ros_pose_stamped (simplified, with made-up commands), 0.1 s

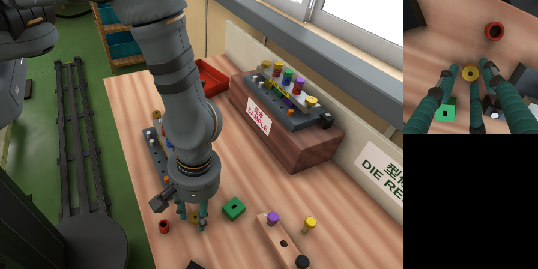R 440 -300 21, 0 -1 -100, -90 44 0, 44. Base. Camera 336 -571 580, 28 65 -70, 92 -39 1
pose: {position: {x: 0.4404, y: -0.3003, z: 0.0206}, orientation: {x: 0.529, y: -0.849, z: 0.002, w: 0.001}}
gripper: {position: 0.0436}
base: {forward: 0.0000, left: 0.0000, turn_left: 0.000}

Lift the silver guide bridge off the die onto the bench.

pose: {position: {x: 0.4402, y: -0.2997, z: 0.0316}, orientation: {x: 0.527, y: -0.850, z: 0.002, w: 0.001}}
base: {forward: 0.0000, left: 0.0001, turn_left: 0.000}
